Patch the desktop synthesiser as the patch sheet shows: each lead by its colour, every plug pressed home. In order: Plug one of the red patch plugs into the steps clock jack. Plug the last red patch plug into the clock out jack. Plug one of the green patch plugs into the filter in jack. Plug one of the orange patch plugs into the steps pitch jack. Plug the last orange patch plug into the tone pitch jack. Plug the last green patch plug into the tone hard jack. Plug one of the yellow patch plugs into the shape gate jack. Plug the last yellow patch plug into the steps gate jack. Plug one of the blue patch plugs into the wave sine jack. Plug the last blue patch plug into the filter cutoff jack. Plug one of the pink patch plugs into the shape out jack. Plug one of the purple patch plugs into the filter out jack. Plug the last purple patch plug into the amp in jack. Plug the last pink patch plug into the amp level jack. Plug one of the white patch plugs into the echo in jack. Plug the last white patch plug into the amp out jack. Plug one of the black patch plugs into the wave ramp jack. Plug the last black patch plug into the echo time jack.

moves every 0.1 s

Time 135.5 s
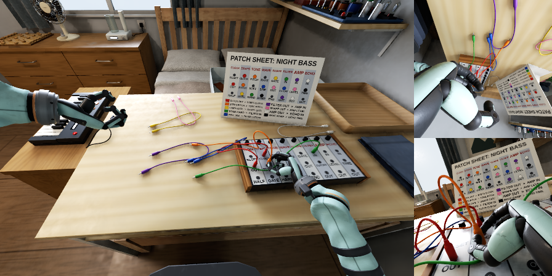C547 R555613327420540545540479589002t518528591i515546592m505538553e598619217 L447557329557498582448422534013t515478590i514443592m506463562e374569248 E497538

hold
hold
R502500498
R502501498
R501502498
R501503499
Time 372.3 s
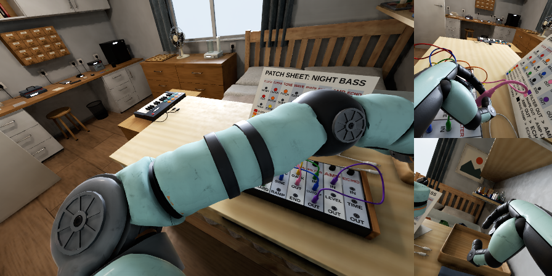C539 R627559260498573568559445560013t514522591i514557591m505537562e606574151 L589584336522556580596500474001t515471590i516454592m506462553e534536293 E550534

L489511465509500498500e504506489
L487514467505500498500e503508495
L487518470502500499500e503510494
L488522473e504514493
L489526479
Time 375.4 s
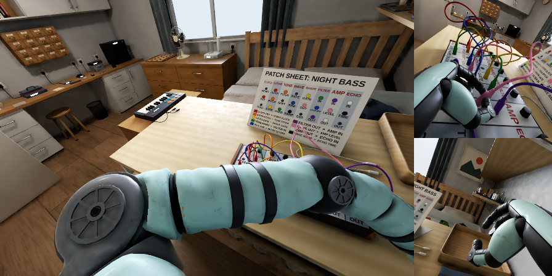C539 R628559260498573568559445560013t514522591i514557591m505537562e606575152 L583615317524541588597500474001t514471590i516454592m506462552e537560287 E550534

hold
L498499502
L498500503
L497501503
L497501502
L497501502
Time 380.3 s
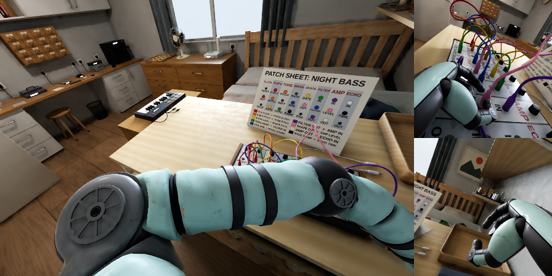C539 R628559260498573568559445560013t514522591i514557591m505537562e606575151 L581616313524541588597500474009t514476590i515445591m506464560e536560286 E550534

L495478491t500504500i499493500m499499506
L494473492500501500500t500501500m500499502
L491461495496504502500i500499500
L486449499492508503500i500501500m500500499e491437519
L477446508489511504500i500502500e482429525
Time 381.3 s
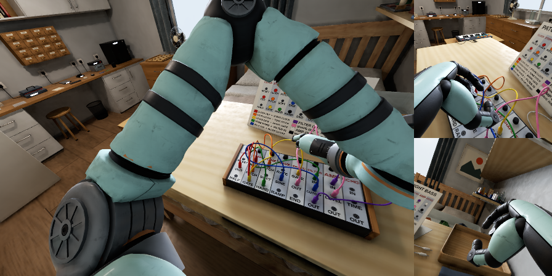C539 R628559260498573568559445560013t514522591i514557591m505537562e606575152 L556575325543573553578500437013t514478591i514443591m505463562e508507316 E550534

L457479543487519513500
L457482543487519515500
L458485544488519516500e423504527
L458489545489519516500e427512521
L458494545491519517500e435515513
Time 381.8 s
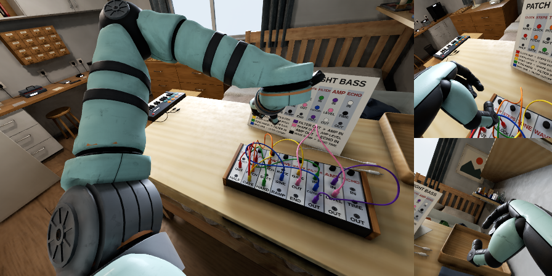C539 R628559260498573568558445560013t514522591i514557591m505537562e606575151 L532568348533593518549500413013t514478591i514443591m505463562e464505332 E550534

L457497544492519517500e446515505
L457502542494519518500e453519503
L457505540496519518500e460523503
L457509539497517517500e466526503
L456512538498516516500e470525501
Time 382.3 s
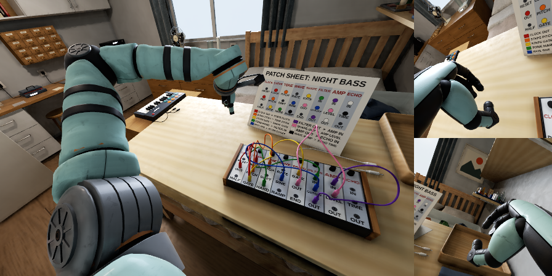C539 R628559260498573568559445560013t514522591i514557591m505537562e607575151 L507572370504600500515499401013t514478591i514443591m505463562e437516334 E550534

L456515536499515515500e473523498
L456516534500513513500
L462514529501511511500
L469511524502508509500
L476508518501504505500
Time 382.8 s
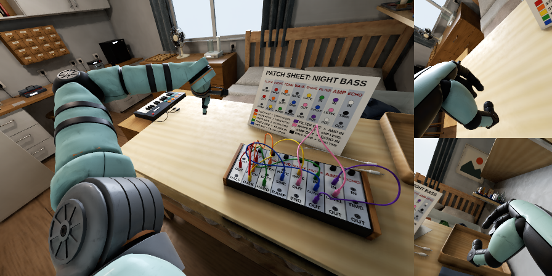C539 R628558260499573568558445560013t514522591i514557591m505537562e607574151 L485580386483599500494499400013t514478591i514443591m505463562e424527331 E550534

L483505512
L491502505
hold
hold
hold
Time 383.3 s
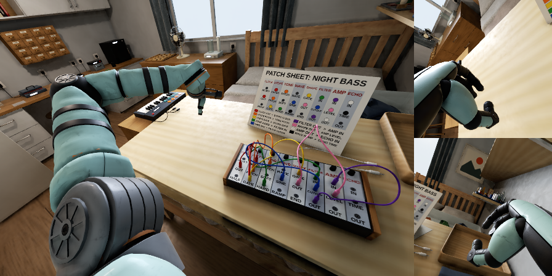C539 R628559260499573568559445560013t514522591i514557591m505537562e607574151 L482581389483598501494500400013t514478591i514443591m505463562e422528330 E550534

L500498499
hold
L501498498
hold
hold
hold
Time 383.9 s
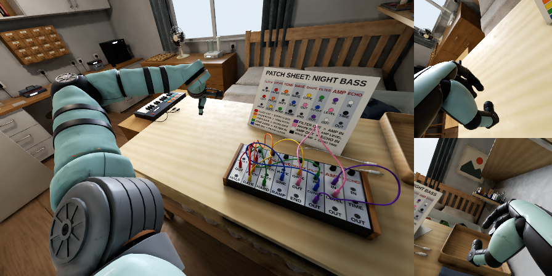C539 R628559260499573568559445560013t514522591i514557591m505537562e607574151 L483581389483598501494500400013t514478591i514443591m505463562e422528331 E550534

B501504503
B504514513
B507528525
B510541535
B512550542
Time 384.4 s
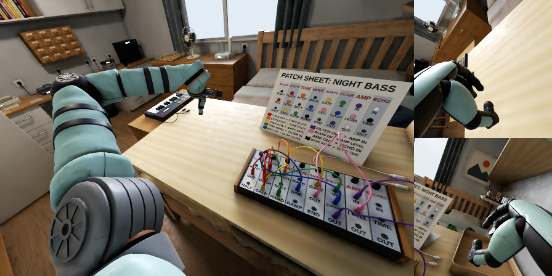C539 R627559261498573569559445560013t514522591i514557591m505537562e605575154 L482580390482598501494500400013t514478591i514443591m505463562e421528333 E550534

B513552545
B512549543
B510542536
B507530526
B504514514
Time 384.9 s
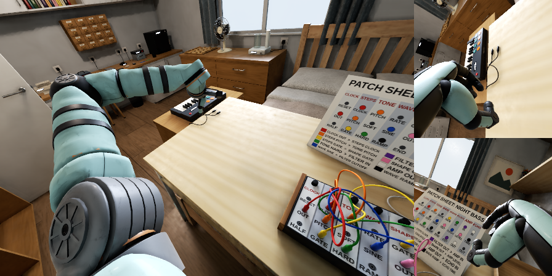C540 R628558259499573568558445560013t514522591i514557591m505537562e608574149 L483582388483599500494499400013t514478591i514443591m505463562e423528328 E550534

hold
hold
hold
hold
hold
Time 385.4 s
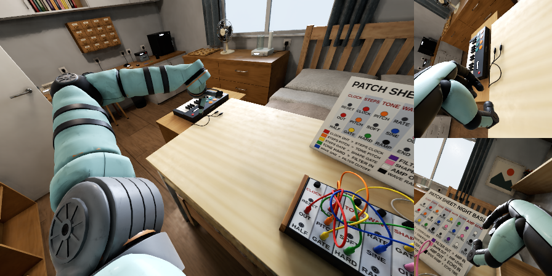C539 R628559260498573568559445560013t514522591i514557591m505537562e606575152 L482581389483598501494500400013t514478591i514443591m505463562e421528331 E550534

hold
hold
hold
E496500
E479501
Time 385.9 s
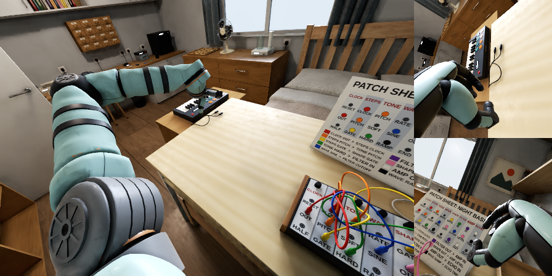C539 R628559261498573568558445560013t514522591i514557591m505537562e607574152 L482581389483598501494500400013t514478591i514443591m505463562e421528330 E550534

E450503
E416505
E387507
E369508
E364508
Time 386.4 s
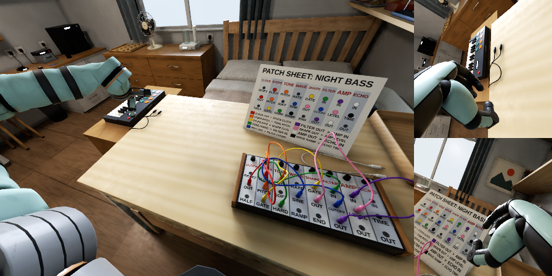C544 R601557313468573561526445580013t514522591i514557591m505537562e630573206 L414579364484598493539500408013t514478591i514443591m505463562e385526284 E523535

E373508
E394506
E426505
hold
hold
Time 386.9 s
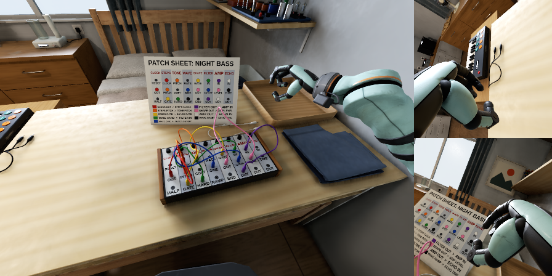C547 R545556351442573536482445582013t514522591i514557591m505537562e624572274 L358578301490598486580500440013t514478591i514443591m505463562e373525218 E493537

hold
hold
hold
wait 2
R505501510498502495500
R511503522495504490500
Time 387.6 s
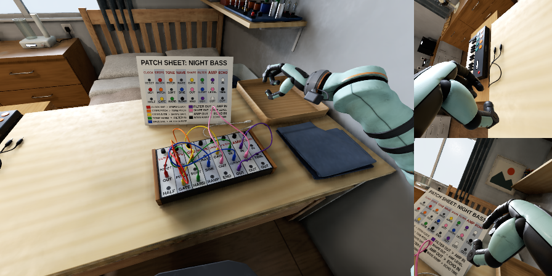C547 R543556354444575535480447582013t514522591i514557591m505537562e623570277 L356578298490598486581500442013t514478591i514443591m505463562e373525216 E491537

R516506534494505486500
R520510544493506484500
R520515548492506481500
R517520547492506479500
R511527544493505478500
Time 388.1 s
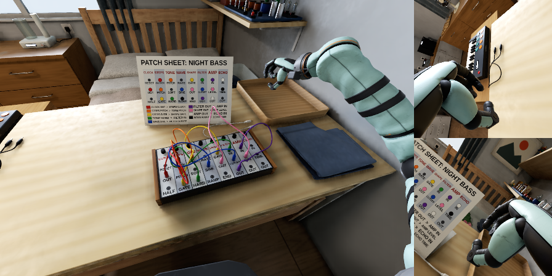C547 R553565378475593527474467591013t514522591i514557591m505537562e613561292 L356578298490598486581500442013t514478591i514443591m505463562e373525216 E491537

R506533541493504477500
R502540535493503476500
R500545529494502477500
R500549522495501479500
R499553515496501481500
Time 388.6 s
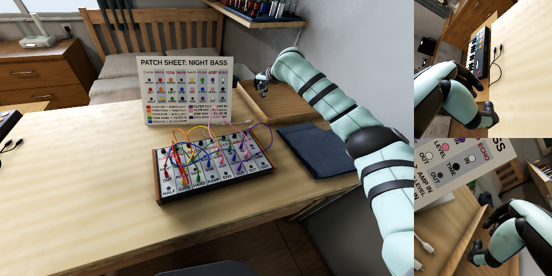C547 R556589396517598515469491595013t514522591i514557591m505537562e593563305 L356578298490598486581500442013t514478591i514443591m505463562e373525215 E491537

R500555509497500485500
R501554504498499489500
R501548500499500493500
R501539499
R501530498
